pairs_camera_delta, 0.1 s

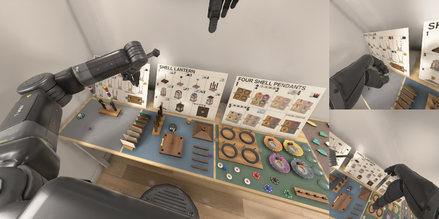R 114 -215 284, 0 65 76, 25 -74 63, 96, tips 15 -12 123, 21 106 124, 4 106 125, -13 107 122, -28 104 102. L -154 -139 643, 1 65 76, 61 60 -52, 7, tips 15 -36 124, 24 -59 126, 6 -58 126, -10 -41 57, -22 -42 52. Base. Head 15 49. Camera 656, 0 -65 -76

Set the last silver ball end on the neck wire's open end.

R: position x=+0 y=+0 z=+0 thumb thumb_x=+0 thumb_y=+0 thumb_z=+0 | L: position x=-53 y=-15 z=-14 rotation rx=-0.2 ry=-2.8 rz=-2.9 grip=-7 thumb thumb_x=+0 thumb_y=-8 thumb_z=-2 index index_x=-1 index_y=+4 index_z=-1 middle middle_x=+0 middle_y=+3 middle_z=-2 ring ring_x=+0 ring_y=+0 ring_z=+0 little little_x=+0 little_y=+0 little_z=+0 | base forward=+0 left=+0 turn_left=+0.0 | head pan=-0.1 tilt=-0.1
